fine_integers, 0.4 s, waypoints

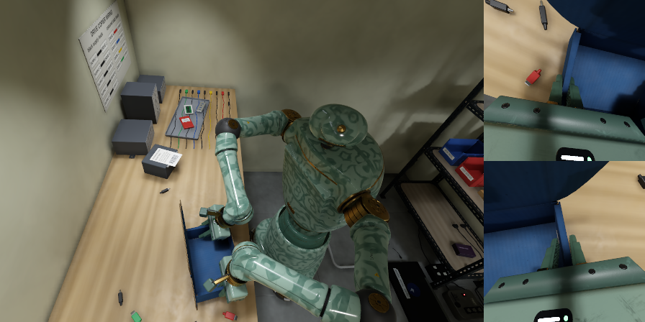R 580 18 881, 52 -25 -82, -13 -97 22, 21. L 583 232 896, 26 -3 -96, -14 -99 0, 9. Base. Camera 696 425 1714, -34 -60 -73, -91 40 10
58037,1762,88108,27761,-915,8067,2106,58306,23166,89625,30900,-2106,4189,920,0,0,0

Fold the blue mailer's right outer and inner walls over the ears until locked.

58250,1638,86360,27521,-817,8030,1796,58393,23172,89665,30882,-2200,4161,645,-5,8,2
